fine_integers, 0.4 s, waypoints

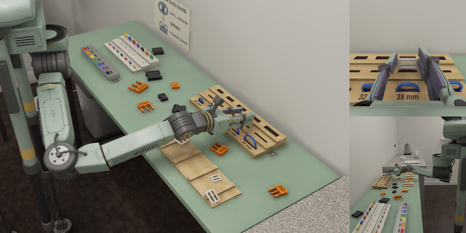R 811 -267 72, 94 28 -21, 29 -96 0, 44. Base. Camera 306 -1285 901, 21 77 -60, 97 -26 0
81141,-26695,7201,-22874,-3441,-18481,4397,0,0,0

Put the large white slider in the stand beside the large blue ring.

81145,-26703,6397,-22877,-3437,-18477,3592,-21,-12,1
